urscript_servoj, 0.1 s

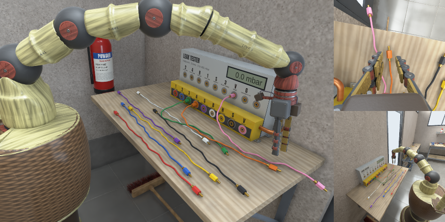R joints 50 59 10 43 -6 62 44, 560 -663 95, 0 -13 -99, -100 2 0, 30. Torso joints 252. Base. Camera -184 -795 527, 69 58 -43, 66 -75 4
servoj([0.8690, 1.0293, 0.1766, 0.7451, -0.0967, 1.0880, 0.7676])
rq_move(197)
set_torso([0.252])
set_base([0.000, 0.000, 0.0000])

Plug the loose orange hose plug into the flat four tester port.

servoj([0.8609, 1.0293, 0.1969, 0.7617, -0.1089, 1.0509, 0.7752])
set_base([0.000, 0.000, 0.0001])
